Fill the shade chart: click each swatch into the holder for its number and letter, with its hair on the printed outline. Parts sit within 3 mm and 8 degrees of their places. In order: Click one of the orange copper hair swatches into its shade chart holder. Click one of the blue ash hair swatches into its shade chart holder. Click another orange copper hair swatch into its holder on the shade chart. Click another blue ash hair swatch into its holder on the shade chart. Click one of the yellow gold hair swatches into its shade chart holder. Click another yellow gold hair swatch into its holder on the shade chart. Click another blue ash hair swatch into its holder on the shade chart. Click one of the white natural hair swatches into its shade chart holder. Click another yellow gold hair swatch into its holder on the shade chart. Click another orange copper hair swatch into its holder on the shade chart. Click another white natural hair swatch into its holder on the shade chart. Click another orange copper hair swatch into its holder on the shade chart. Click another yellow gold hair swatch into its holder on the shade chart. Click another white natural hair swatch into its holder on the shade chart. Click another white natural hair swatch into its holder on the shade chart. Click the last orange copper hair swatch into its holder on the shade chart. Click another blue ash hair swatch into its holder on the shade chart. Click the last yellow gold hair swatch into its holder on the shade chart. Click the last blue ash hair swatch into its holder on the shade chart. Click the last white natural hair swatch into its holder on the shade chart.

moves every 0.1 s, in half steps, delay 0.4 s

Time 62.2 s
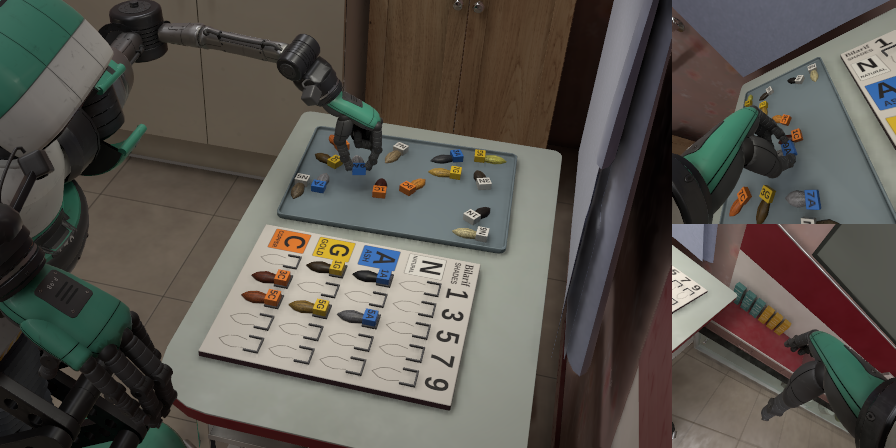C538 R452657387500600500597500474096t515488623i521606624m504606625r487607622l472604602e374667368 L516722572503599488400502492009t515470624i515437625m507456565r491460558l479460552e416682620

L496498364499454504500
L494500362496454505500
L492500361496454505500t502476492r500498499
L492500361496454505500e598480353
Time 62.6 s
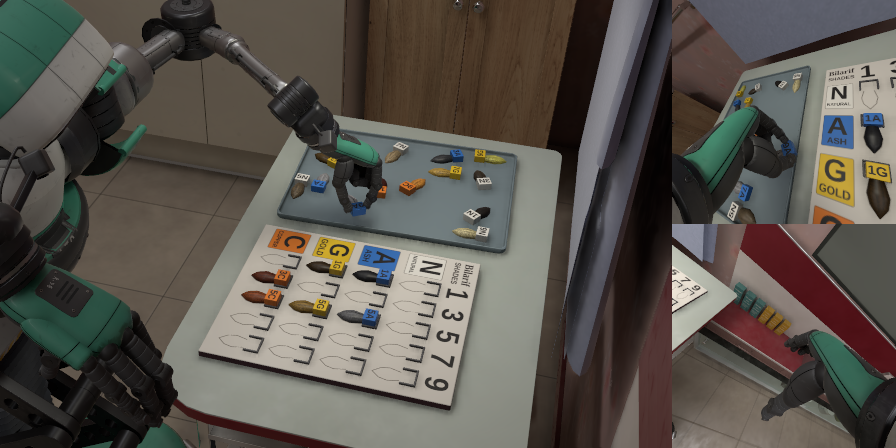C538 R452657387500600500597500474096t515488623i521606624m504606625r487607622l472604602e374667368 L515722540504599488410498456009t515470624i515437625m507455563r490459557l478459551e448674609

L492500361497454503500e577484347
L492500361495456503500e552466340
L492504363495456503500e528450338
L493506372496458501500e509460345
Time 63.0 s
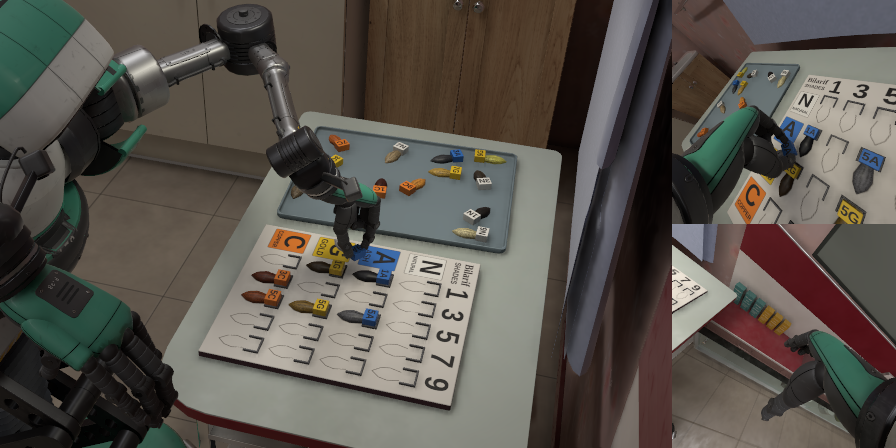C538 R452657387500600500597500474096t515488623i521606624m504606625r487607622l472604602e374667368 L514722515504599488427495432009t515470624i515437625m507455563r490457556l478459551e468670589

L493514382496462501500e499494359
L495514405496470501500
L494516430496478501500
L496510460498486501500
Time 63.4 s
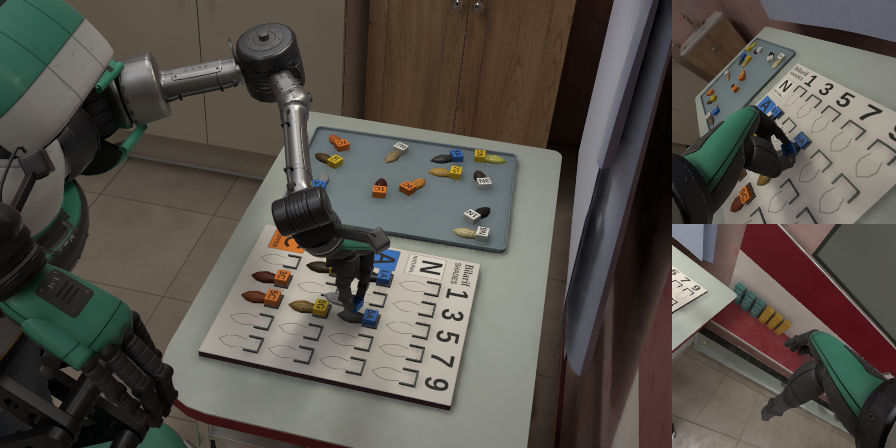C538 R452657387500600500597500474096t515488623i521606624m504606625r487607622l472604602e374667368 L513722486507599487453492412009t515470624i515437625m507455563r490457556l478459551e480663556

L499504481498492499500
hold
hold
L500500500
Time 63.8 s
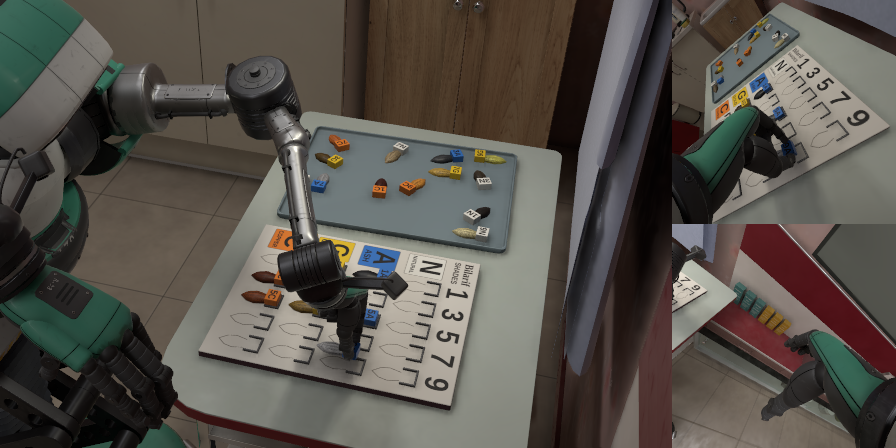C538 R452657387500600500597500474096t515488623i521606624m504606625r487607622l472604602e374667368 L512725468508599487472489404009t515470624i515437625m507455563r490457556l478459551e479664531

hold
hold
hold
L503508503
L505516504
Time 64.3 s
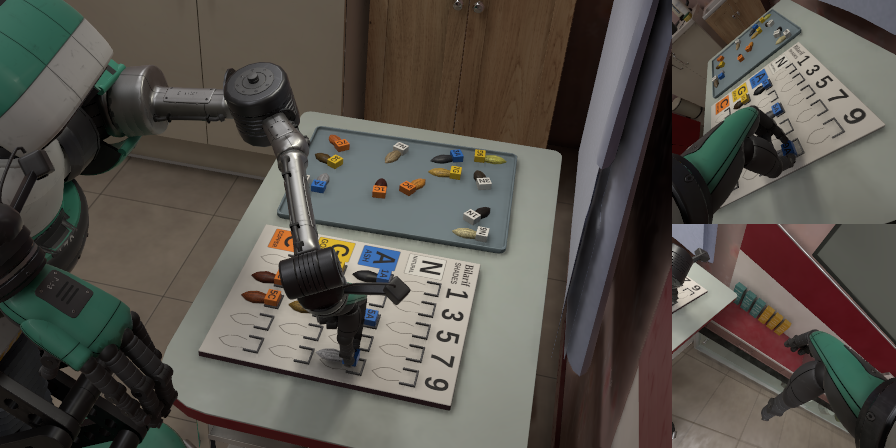C538 R452657387500600500597500474096t515488623i521606624m504606625r487607622l472604602e374667368 L513726467509599486475489404009t515470624i515437625m507455563r490457556l478459551e478665528

L505516504
L502508501
L501504504
L500502506501500498500
L501502502509500496500
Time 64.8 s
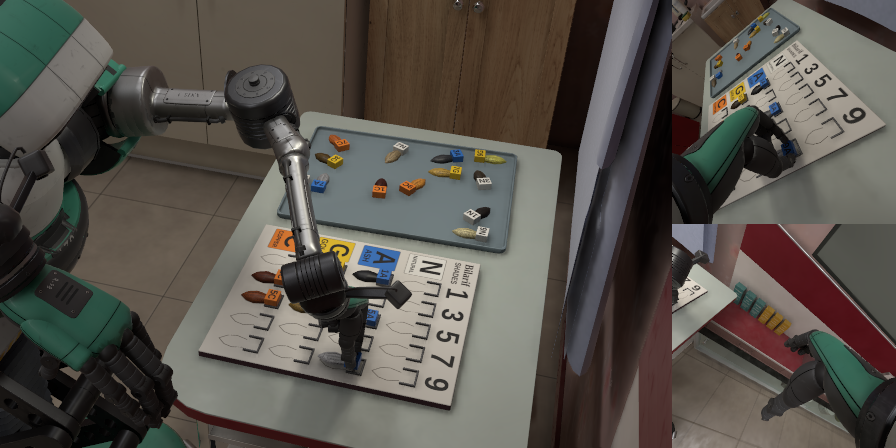C538 R452657387500600500597500474096t515488623i521606624m504606625r487607622l472604602e374667368 L513728467509599486474489404009t515470624i515437625m507455563r490457556l478459551e479666528

L501502498518500495500
L499506496522500494500
L499510496518500495500
L499516496511500497500
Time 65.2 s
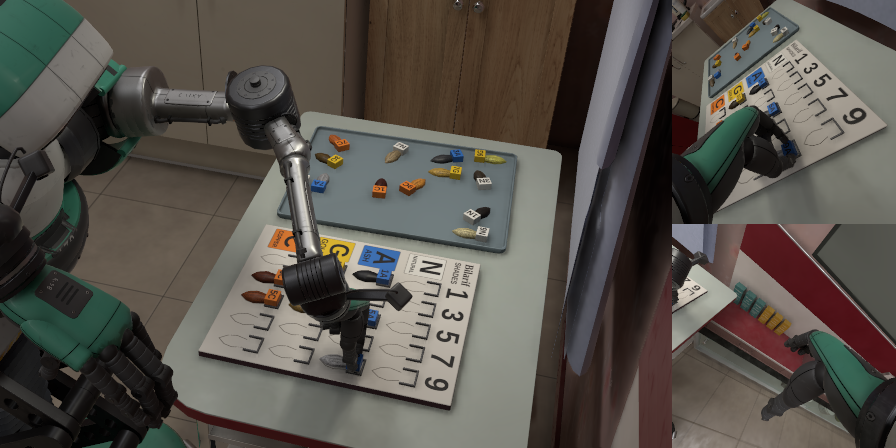C538 R452657387500600500597500474096t515488623i521606624m504606625r487607622l472604602e374667368 L514729467510599487474489404009t515471625i515438625m507455563r490457556l478459551e479667529

L501520498
L502522501
hold
L502512501
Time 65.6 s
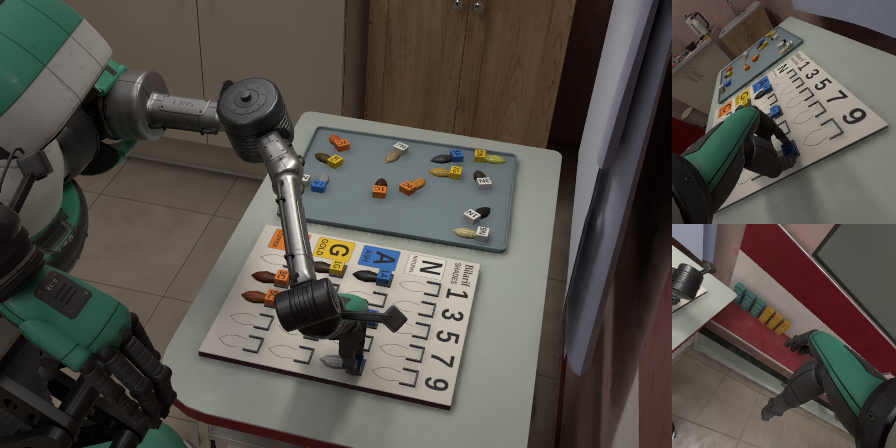C538 R452657386500600500597500474096t515488623i521606624m504606625r487607622l472604602e373667368 L514729467514599500474503403009t515471625i515438625m507455563r490457556l478459551e477668521

L500502500
L500498500
L500496500
L500496500
